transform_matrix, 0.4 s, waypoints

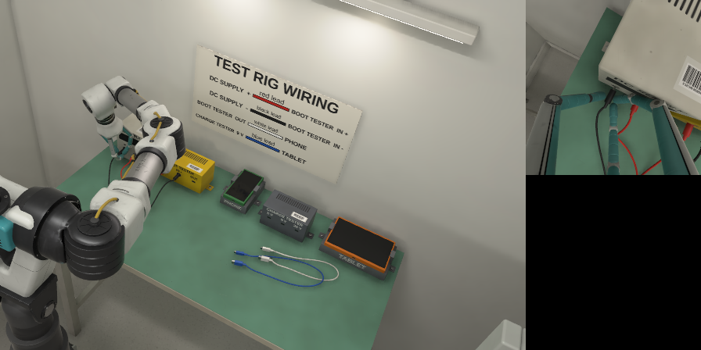R 647 171 49, 32 -3 -95, -12 -99 0, 12, tips 0 -22 198, 5 3 198, -8 5 199. Base. Camera -438 -610 1233, 71 18 -68, 37 -91 16
matrix: 0.941 -0.117 0.317 0.647 -0.112 -0.993 -0.033 0.171 0.318 -0.004 -0.948 0.049; gripper: 0.012; thumb: 0.000 -0.022 0.198; index: 0.005 0.003 0.198; middle: -0.008 0.005 0.199
base: 0.000 0.000 0.000

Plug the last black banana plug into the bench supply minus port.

matrix: 0.941 -0.124 0.315 0.648 -0.118 -0.992 -0.038 0.171 0.318 -0.001 -0.948 0.049; gripper: 0.028; thumb: 0.000 -0.025 0.198; index: 0.018 0.009 0.199; middle: -0.015 0.009 0.200
